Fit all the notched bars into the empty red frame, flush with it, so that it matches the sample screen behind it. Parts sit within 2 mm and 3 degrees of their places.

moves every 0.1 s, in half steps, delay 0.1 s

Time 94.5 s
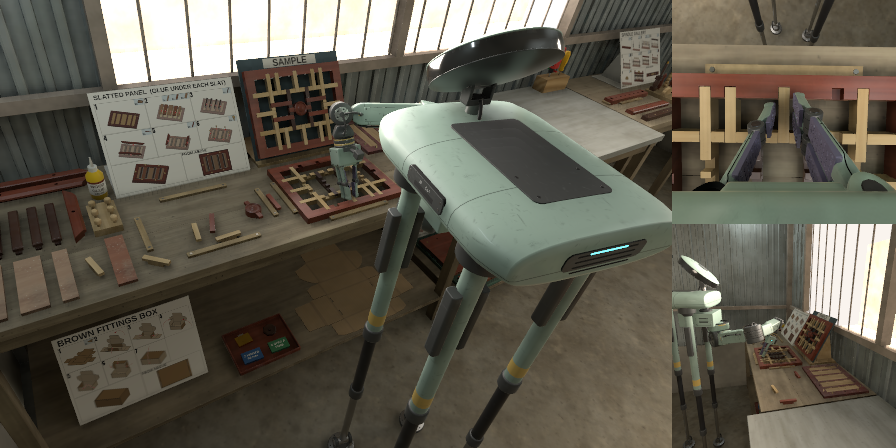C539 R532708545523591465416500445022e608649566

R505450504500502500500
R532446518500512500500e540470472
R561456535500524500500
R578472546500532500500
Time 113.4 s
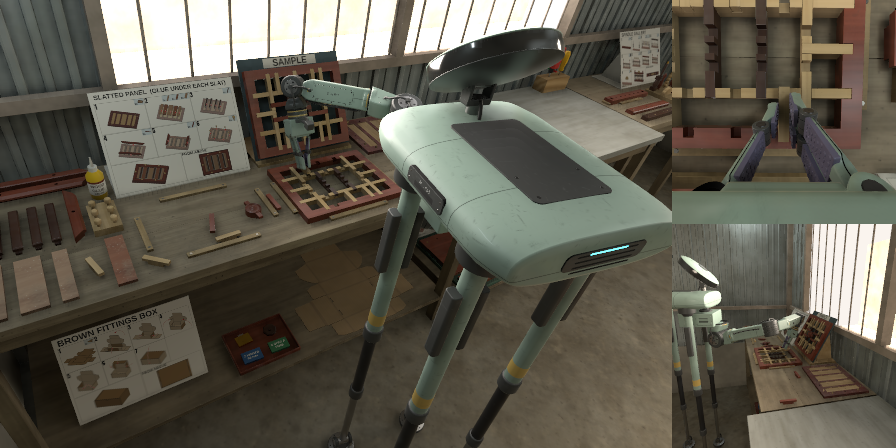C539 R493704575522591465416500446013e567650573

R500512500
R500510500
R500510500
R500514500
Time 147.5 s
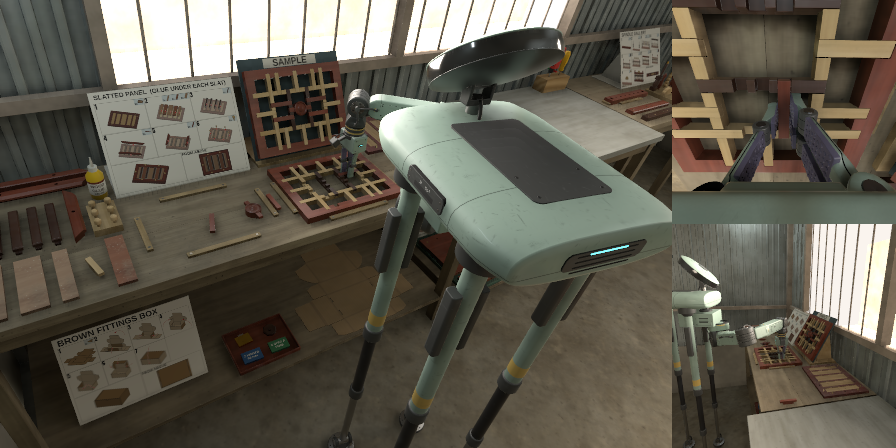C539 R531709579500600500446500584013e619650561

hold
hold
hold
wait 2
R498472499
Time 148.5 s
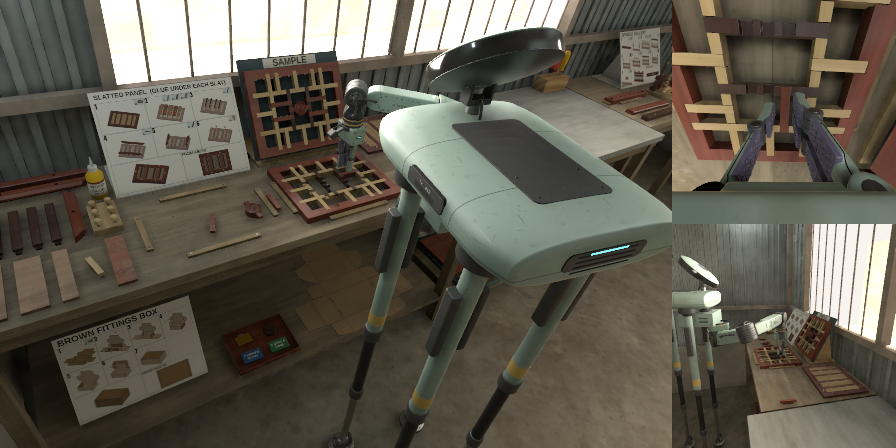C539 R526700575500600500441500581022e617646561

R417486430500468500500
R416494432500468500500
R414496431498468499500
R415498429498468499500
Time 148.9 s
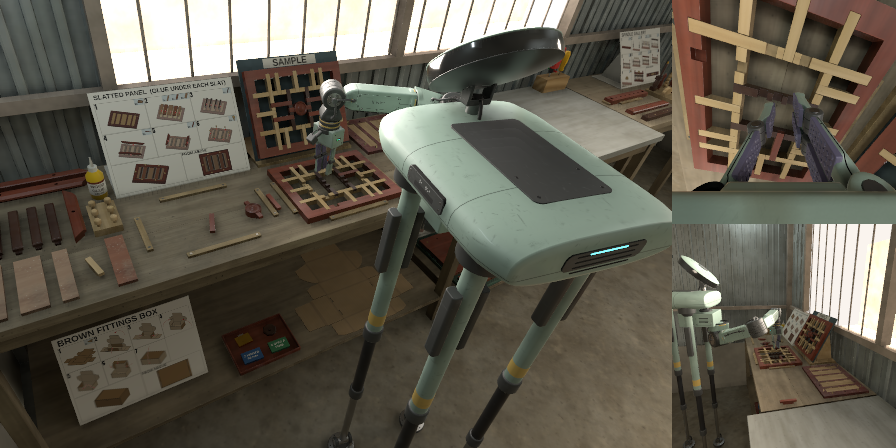C539 R507697560501600501424500565022e600642567

R417500430499468502500
R417500430499466502500
R414500431499468502500
R414502431499468502500
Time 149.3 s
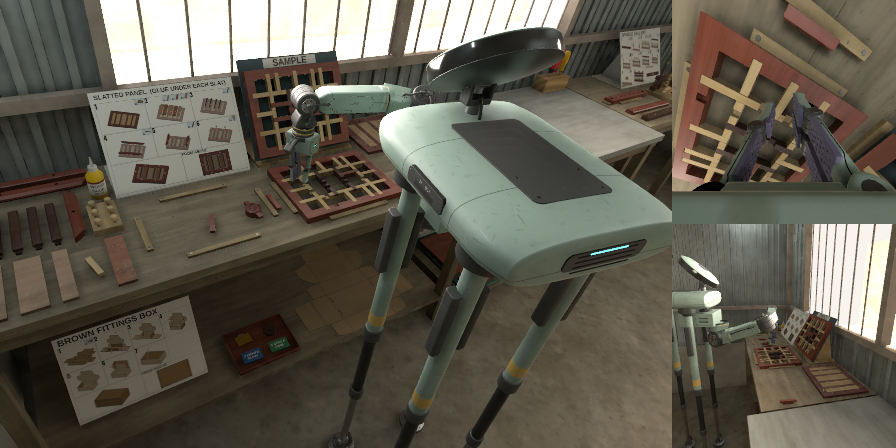C539 R489697544501600500410501544022e578641571

R413502428499466502500
R417500430500468500500
R417500430500468500500
R417500430499468502500
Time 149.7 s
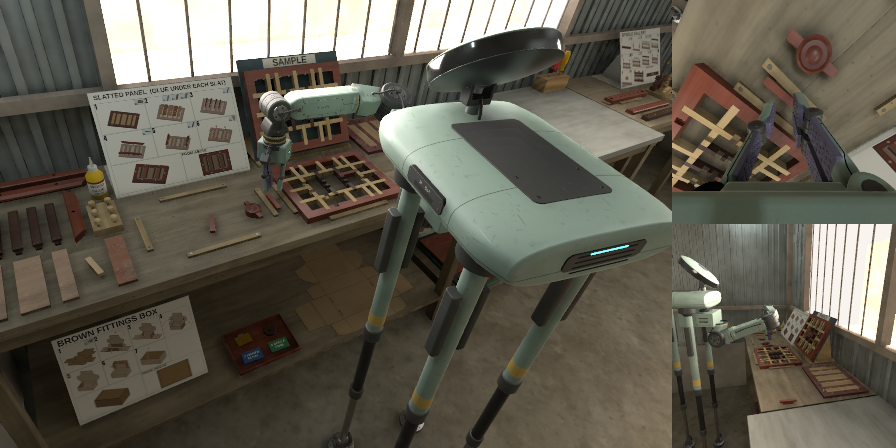C539 R471697529501600500402501521022e554641569

R413500428499466502500
R414500431499466502500
R416502432499468502500
R420504433501470503500
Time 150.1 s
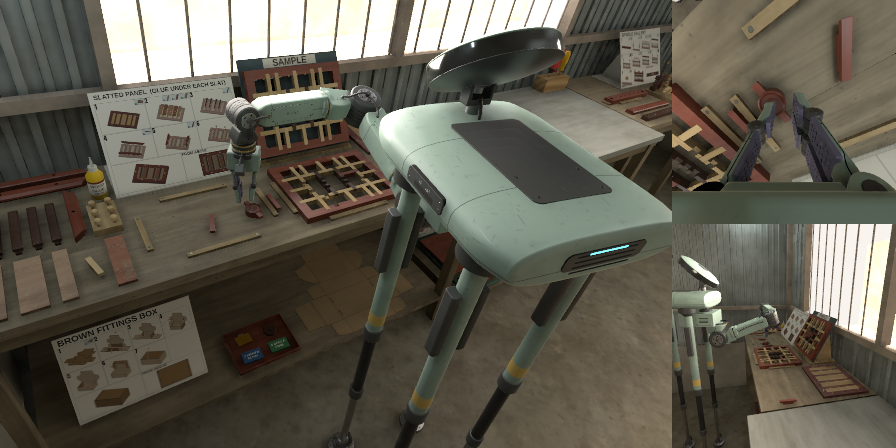C539 R452697514501600500400501496022e532642561

R423506437501470503500
R436510447499478502500
R450512459499486502500
R468514478
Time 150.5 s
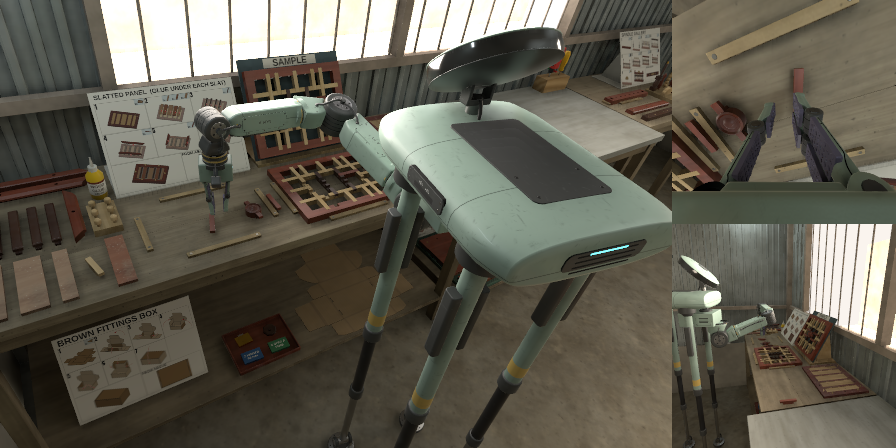C539 R437698501501600500403501477022e514645549

R483516488499498502500
R493514497
R498508499
R502504501
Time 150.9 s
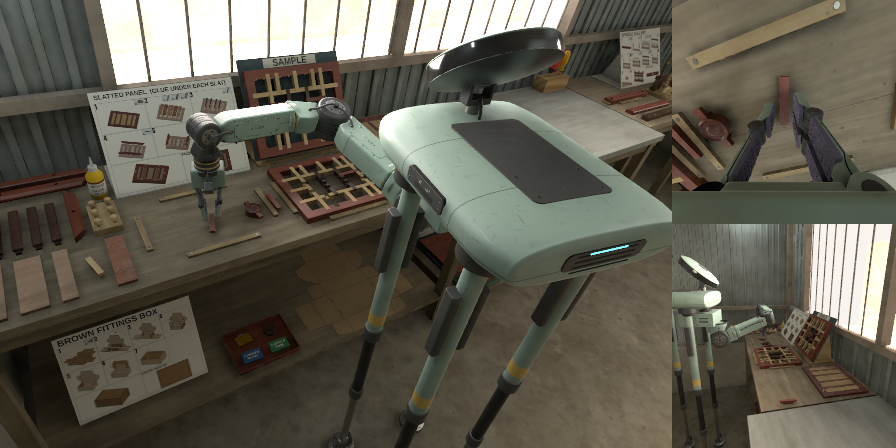C539 R433701498501600500403501475022e510647546

R502502501
hold
hold
R499512502
R498526504
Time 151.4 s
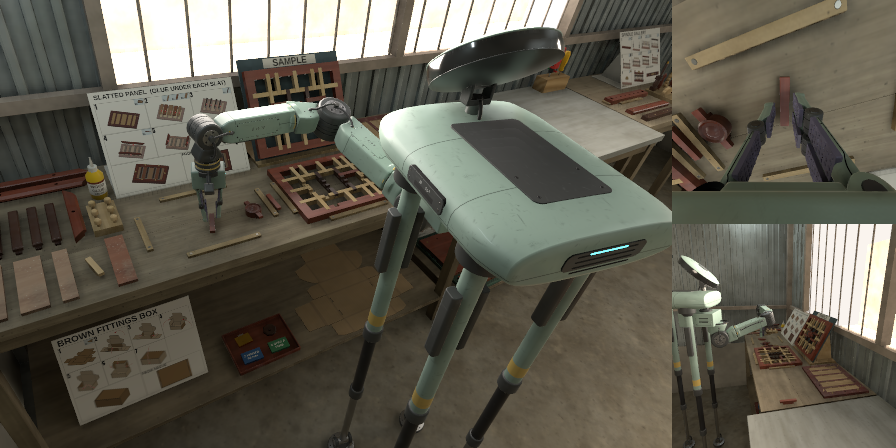C539 R434702498500600500403500475022e510648546

R498534504
R499532502
R502524501
R500516500
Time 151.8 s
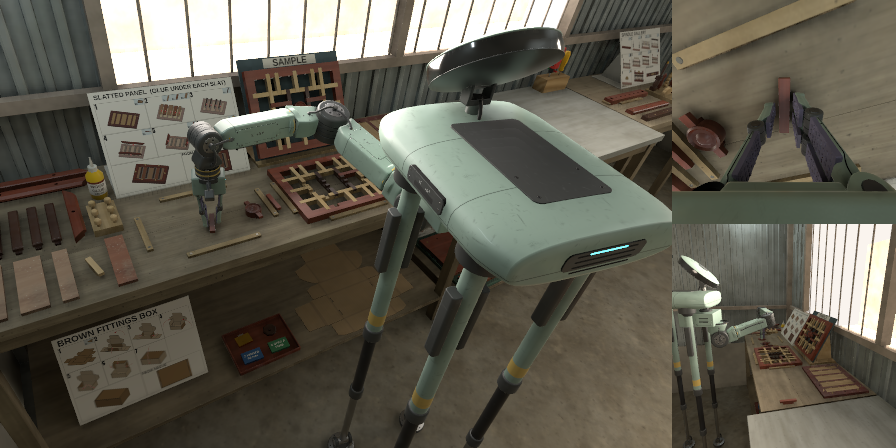C539 R433708499500600500403500475022e510650547

R500508500
hold
hold
R499500502500500500478
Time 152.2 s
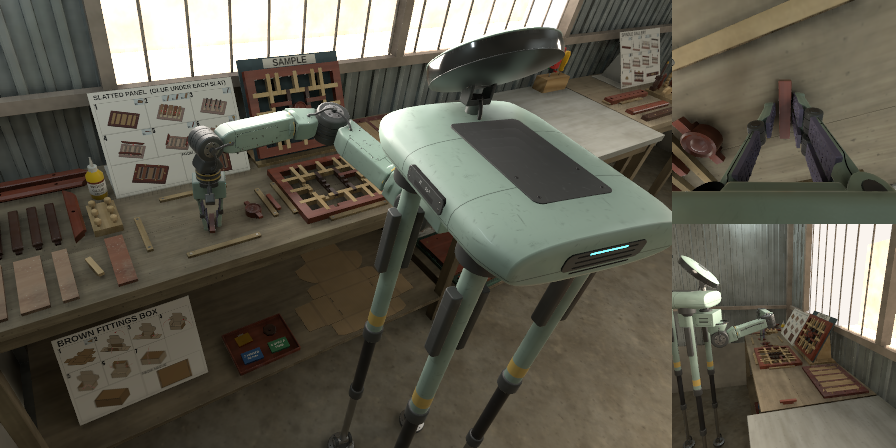C539 R434710499500600500403500475022e510651547

hold
R500502500
hold
hold
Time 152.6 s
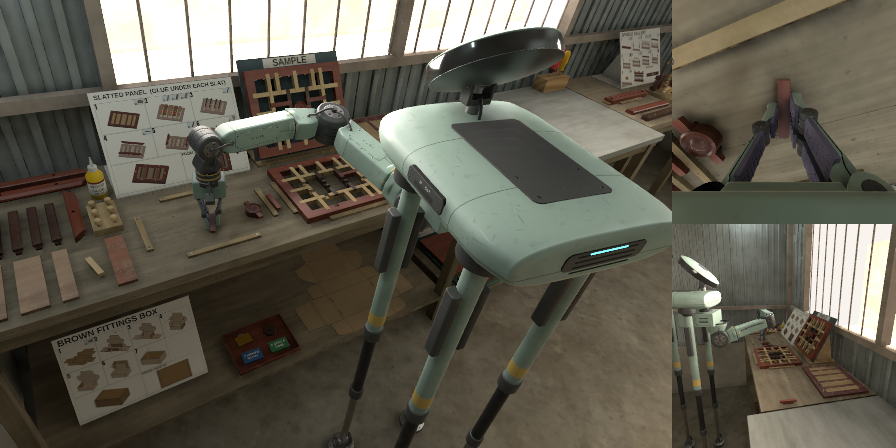C539 R434710499500600500403500475014e510651547

hold
hold
hold
R500476500
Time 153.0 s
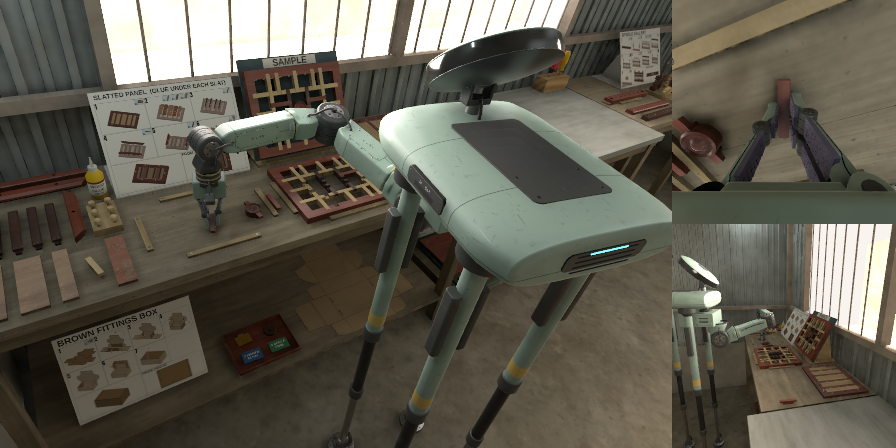C539 R434710499500600500403500475013e510651547

R503452503500502500500
R519436517502510501500
R540440534500522500500
R555458550500530500500
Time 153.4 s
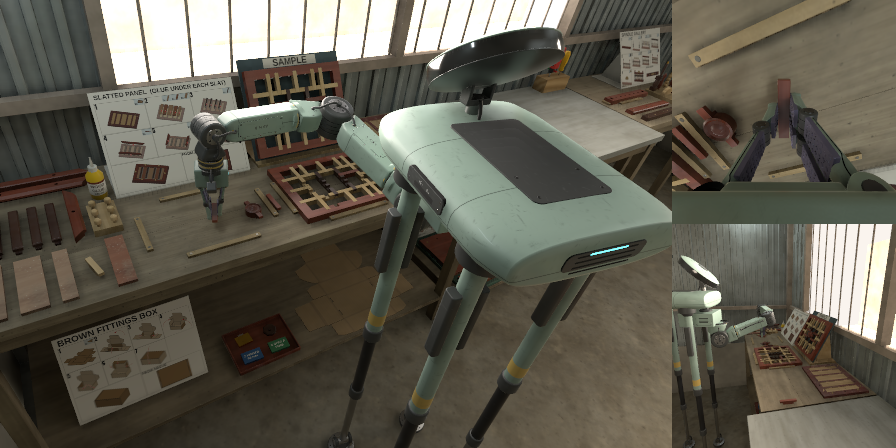C539 R436700501500600501402500480013e512647548

R564474558498534499500
R565486561499536497500
R566492561501536498500
R567496561501536498500
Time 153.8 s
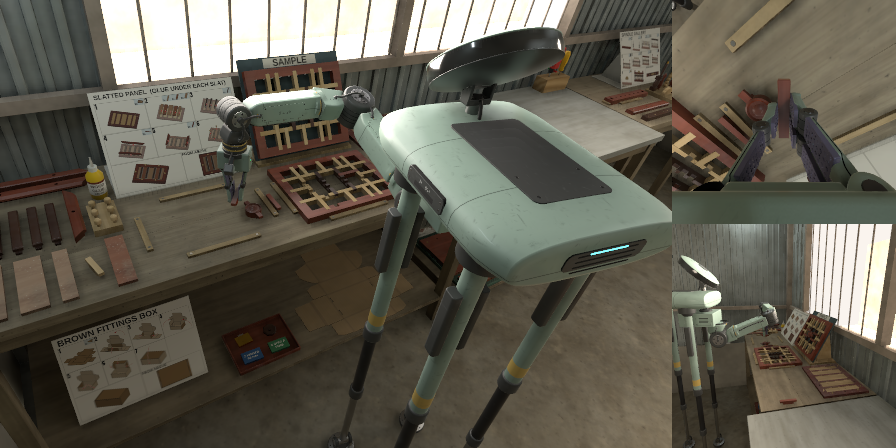C539 R450695514500600500400500506013e526642557

R569498562498536499500
R567500561498536499500
R565500561501536498500
R567500561501536498500
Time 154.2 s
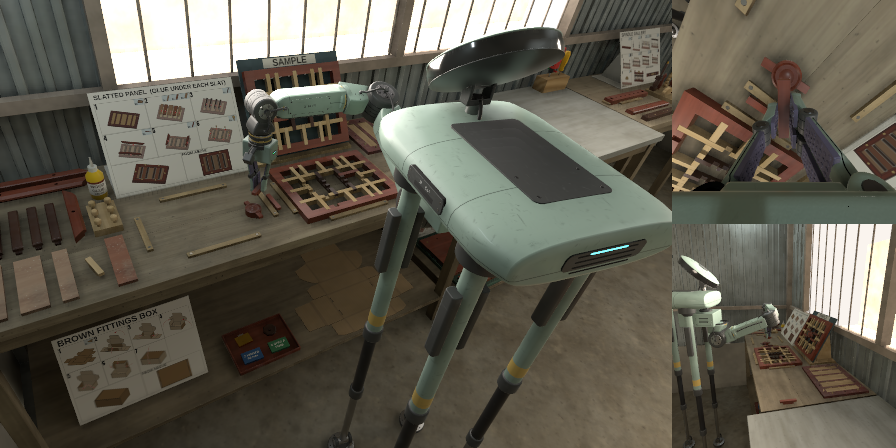C539 R465694527499600500406499533013e544640566

R569502562501536498500
R567502561499536497500
R567500561499536497500e576526520
R565502561500536500500e575532517
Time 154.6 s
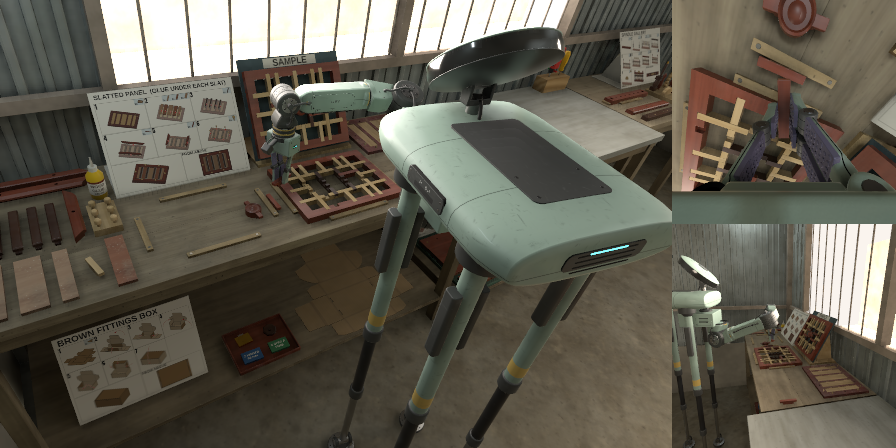C539 R481694542500600500420500560013e567641571

R565506561500534500500e580516506
R568508559501534498500e579506499
R564510558501534498500
R553514549501528498500
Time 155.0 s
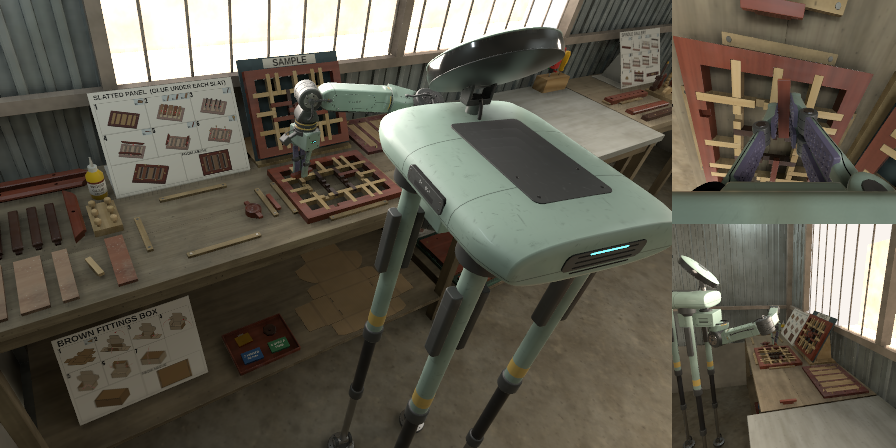C539 R494696554500600500436500577013e580643571

R542520540501520498500
R525522524500512500500
R512522512
R503518503
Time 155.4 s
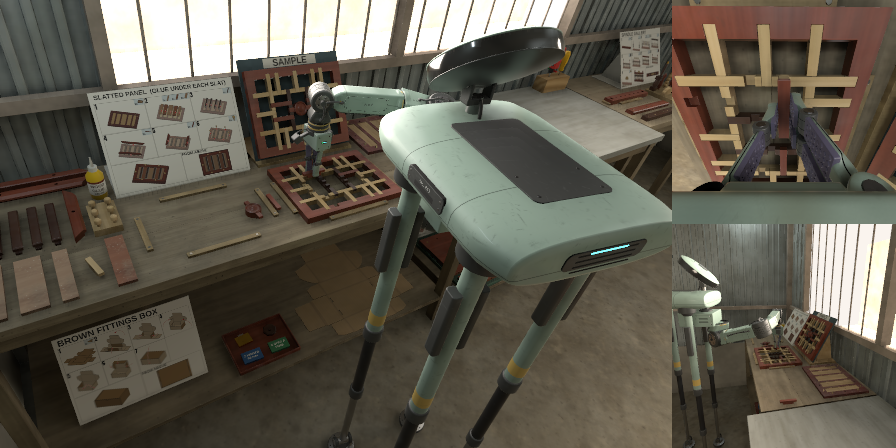C539 R502700561500600500447500585013e591645571

R500514500
R500510500
R500508500
R500506500
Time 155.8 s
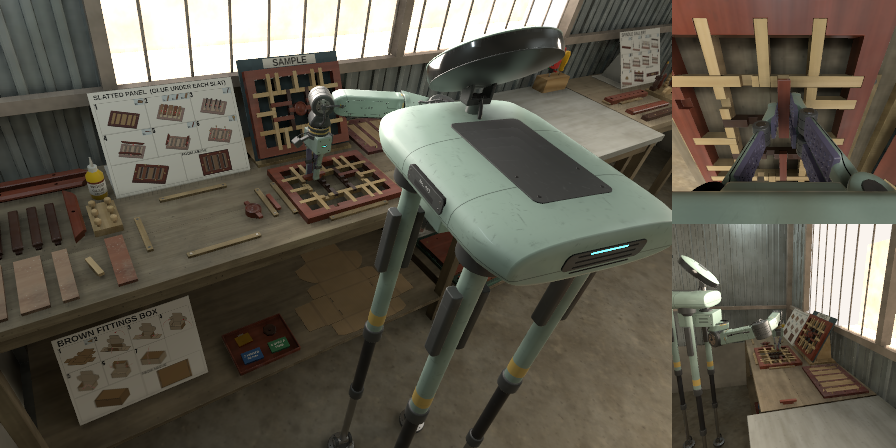C539 R502703561500600500447500585013e592647571

hold
R500502500
hold
hold
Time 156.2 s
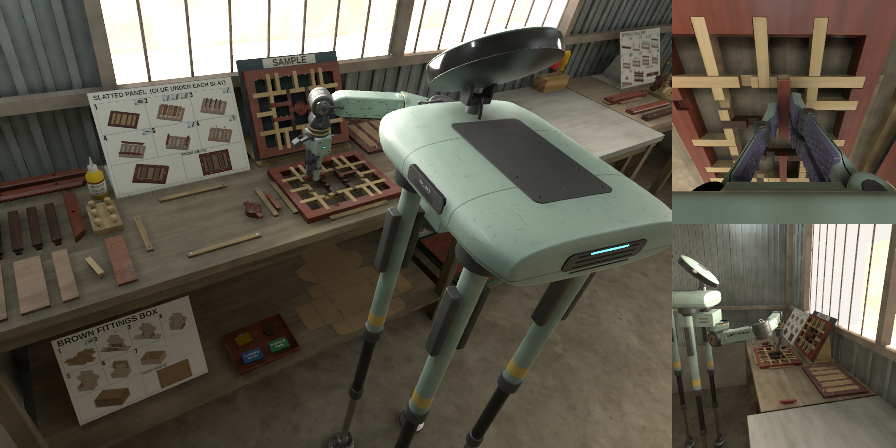C539 R502704561500600500447500585013e592647571

hold
R501504498
R501510498
R500512500
R500510500
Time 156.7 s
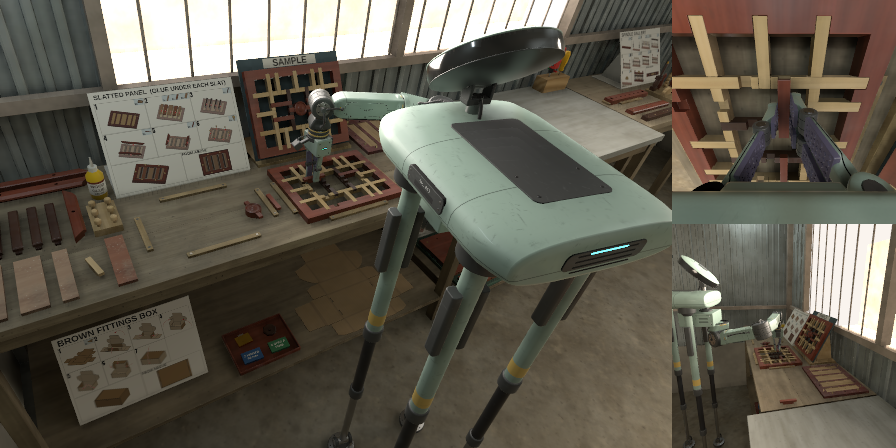C539 R502705561500600500447500585013e592648571

R500510500
R500510500
R500512500
R500510500
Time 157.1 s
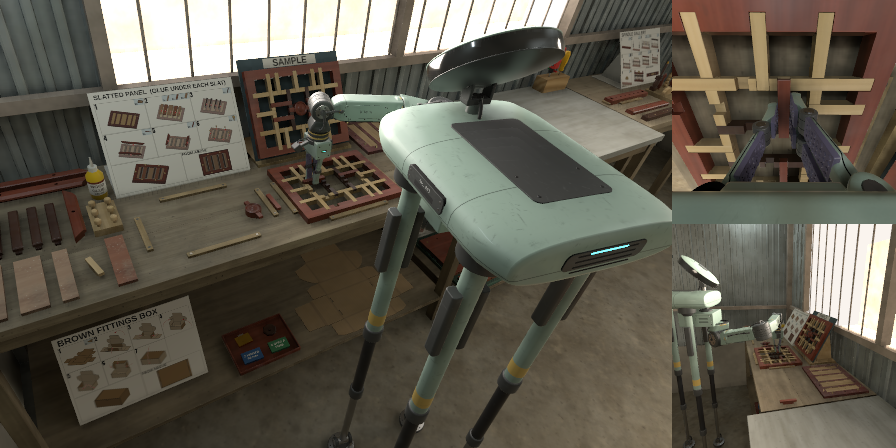C539 R502707561500600500447500585013e592649571

R500510500
R500508500
hold
hold
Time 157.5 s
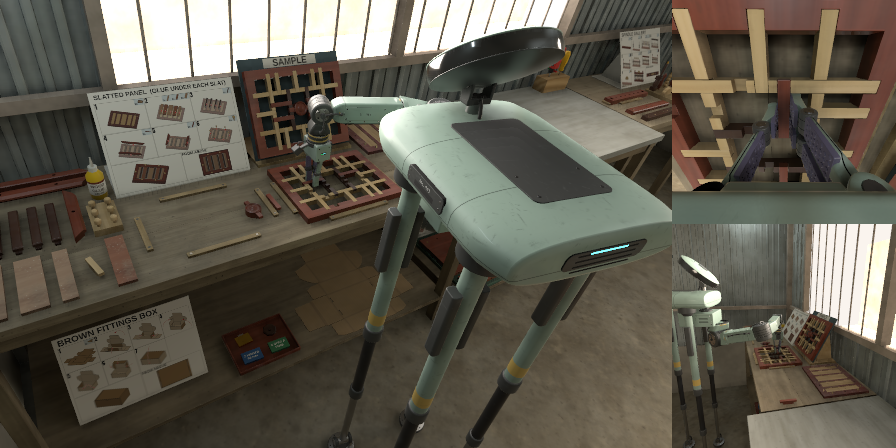C539 R502709561500600500447500585013e592650572

R500502500500500500510
R500502500500500500509
hold
hold
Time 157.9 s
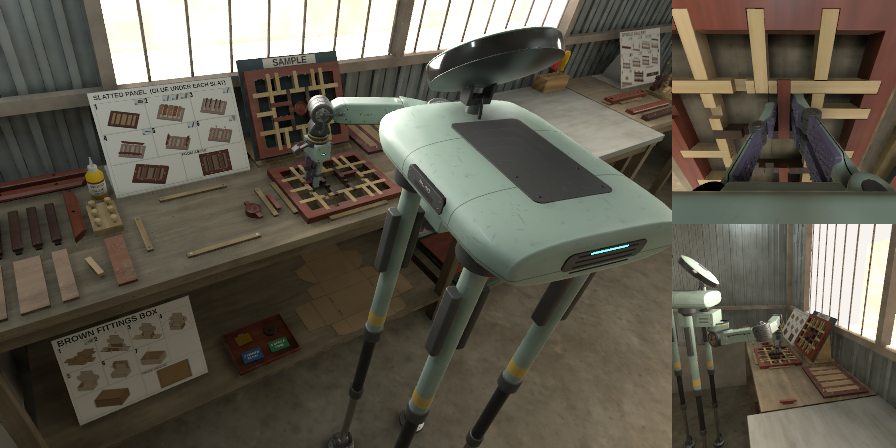C539 R502709561500600500447500585022e592650572

hold
hold
R500472500500502500500
R499448497500506500500
R493448491500518500500
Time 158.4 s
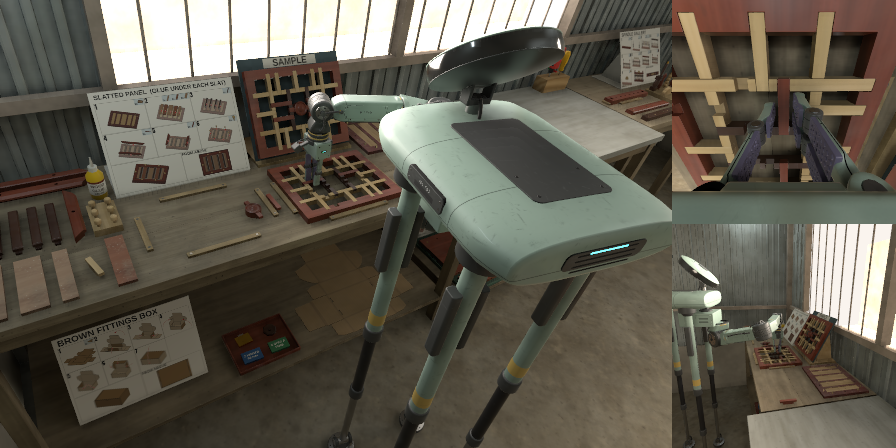C539 R502704561500600500448500586022e592647571

R485464485500532500500
R478474480501538498500
R474480474500538500500
R472486473500540500500e470486500
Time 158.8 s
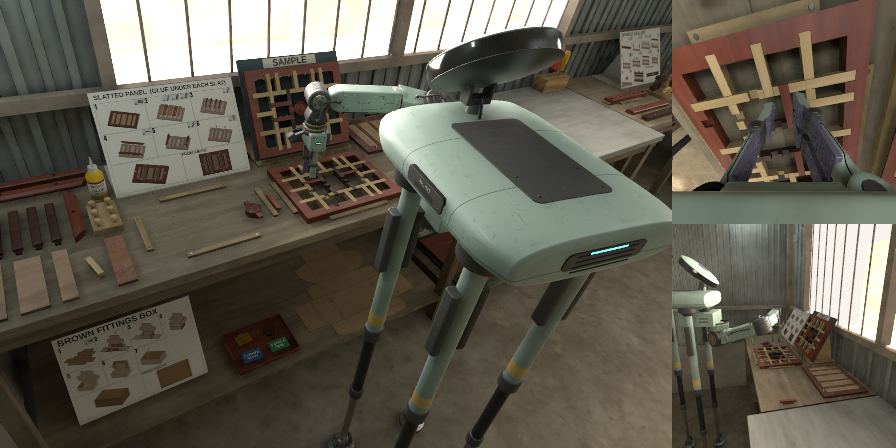C539 R498698557500600501468500595022e589642570

R472492473500540500500e466508507
R472496473500538500500e465508507
R471496470500538500500
R473496471500538500500e468492499
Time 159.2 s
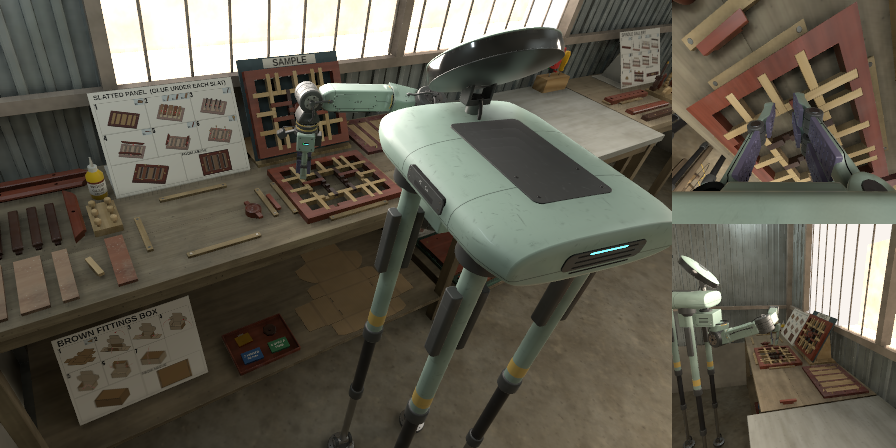C539 R492696551500600501498499600022e581641571

R472498473499538502500e465514507
R471500472499540502500e465510505
R472500473500538500500e466494498
R473500471500538500500e466482492
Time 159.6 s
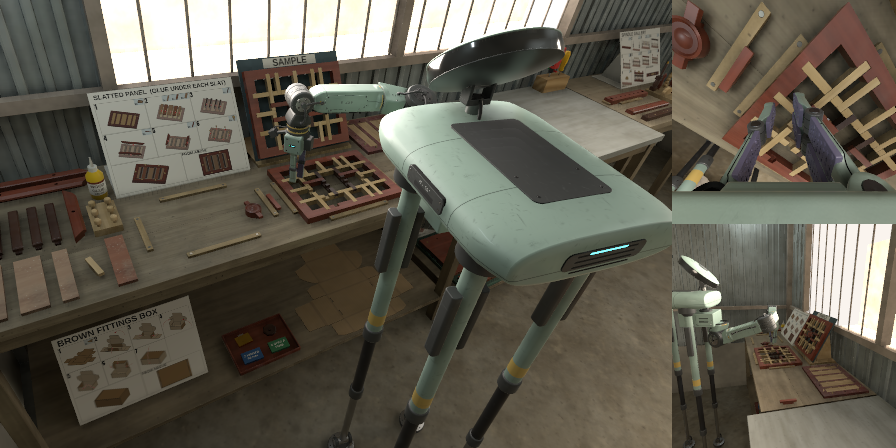C539 R486696545500600500527500596022e574641571

R471500470500540500500e464498498
R471502472500540500500e464514504
R472502473499538502500e465508500
R473502471500538500500
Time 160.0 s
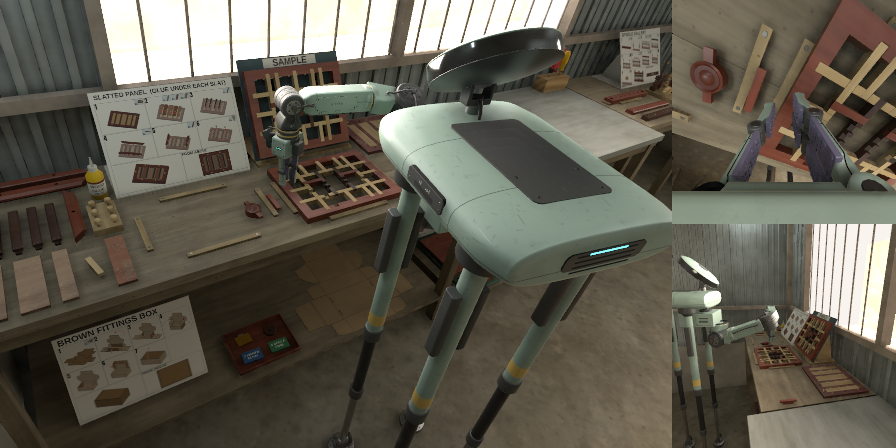C539 R480696539500600500554500584022e565641570

R473504471500538500500
R472506473500538500500e463514500
R473508476499536502500e462524501
R479516478499526502500e472514499
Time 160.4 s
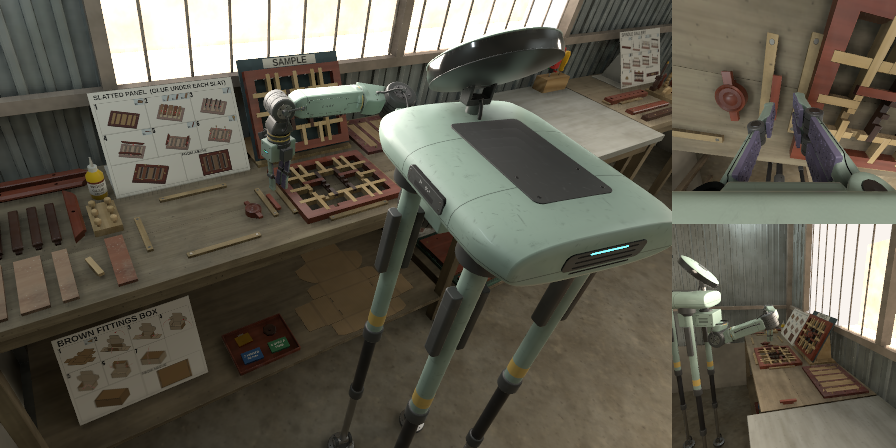C539 R474697533500600500576500565022e558640569

R487520486500514500500e483506499
R494516493
R498510499
hold
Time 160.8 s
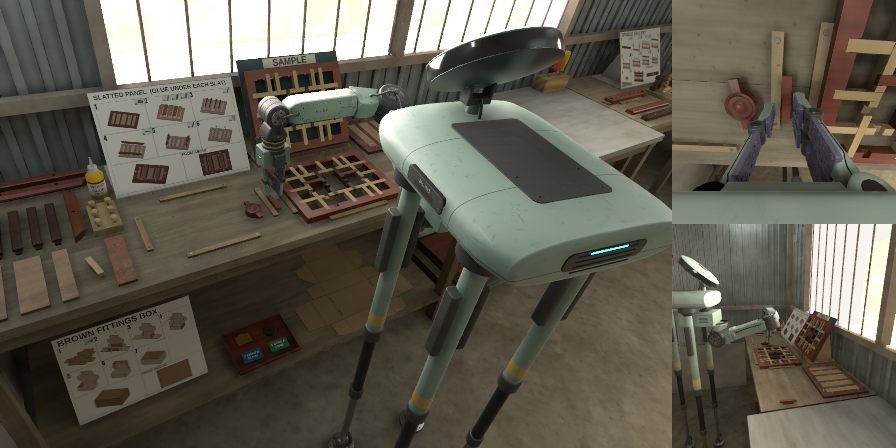C539 R472701530500600500582500558022e553643569

hold
R500500500
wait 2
R504514500500502500500
R509526499
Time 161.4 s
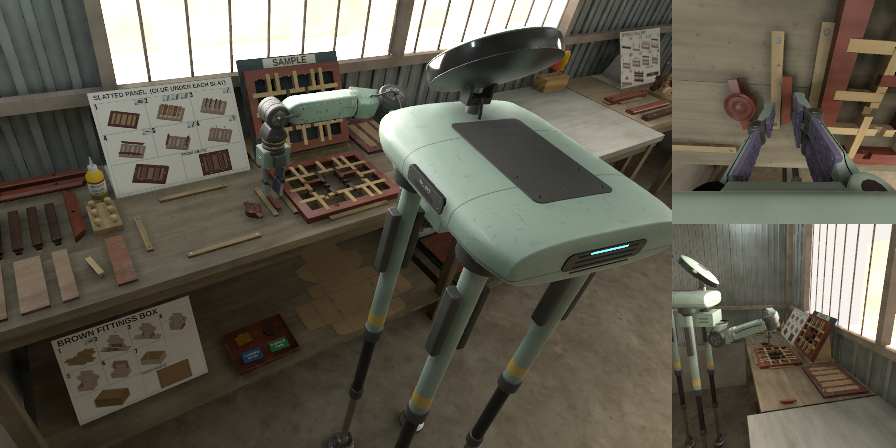C539 R472701530500600500581500558022e553643569

R506532501500502500500
R502530501
R500524500
R500516500
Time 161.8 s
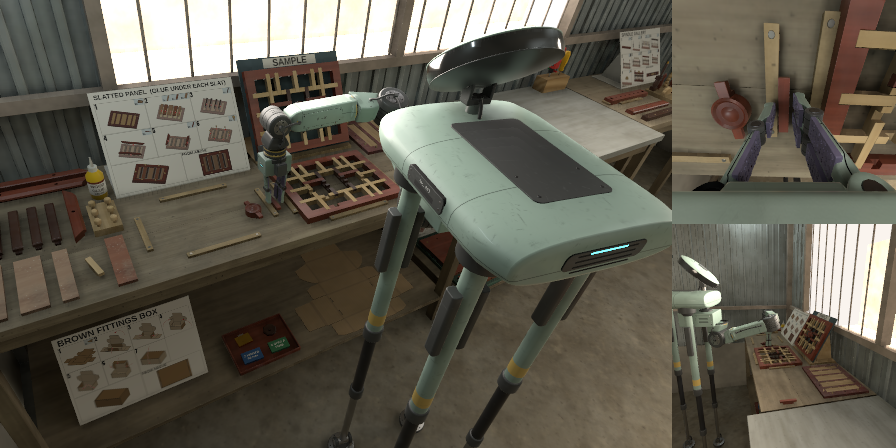C539 R473708530500600500582500557022e554646570

hold
R500502500
R500500500500500500478
hold
